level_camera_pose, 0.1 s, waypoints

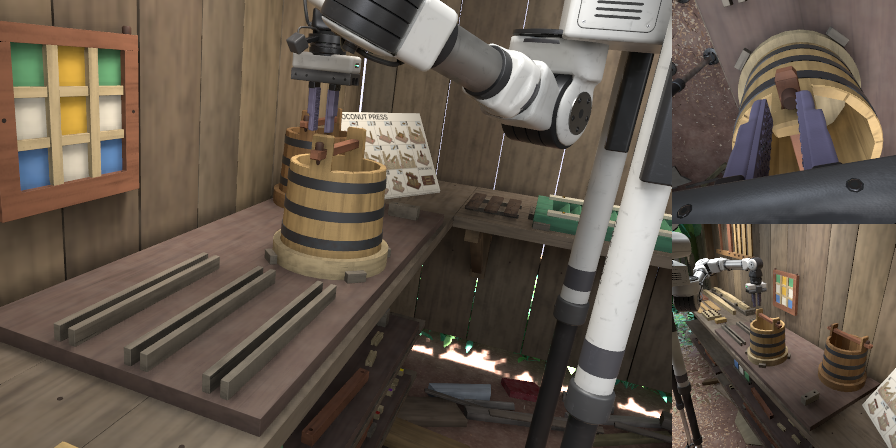R -15 115 986, 0 100 0, -93 0 38, 20. Base. Camera 430, 3 29 96, 100 -10 0
R496529496500600500407500538020 B500500500

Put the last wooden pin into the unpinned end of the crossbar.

R500515483500600499408500539034 B501500500
